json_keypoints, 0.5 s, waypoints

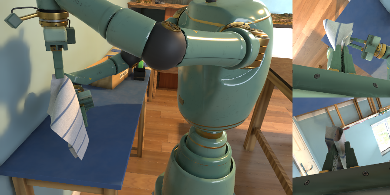R 552 163 132, -18 93 -31, -97 -12 20, 17. L 589 225 330, 0 0 -100, 17 -99 0, 3. Base. Camera 490 824 555, -20 -87 -44, -98 19 6
{"right": {"points": [573.4, 50.5, 168.7, 569.6, 164.9, 128.3, 533.9, 160.4, 135.5]}, "left": {"points": [588.8, 225.7, 450.5, 591.0, 214.0, 330.5, 587.0, 236.5, 330.4]}, "base": [0.0, 0.0, 0.000]}

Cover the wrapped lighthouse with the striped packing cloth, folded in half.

{"right": {"points": [573.0, 50.9, 168.1, 565.3, 164.8, 128.5, 537.4, 161.2, 134.1]}, "left": {"points": [588.8, 225.7, 450.5, 591.3, 212.5, 330.5, 586.8, 238.0, 330.4]}}
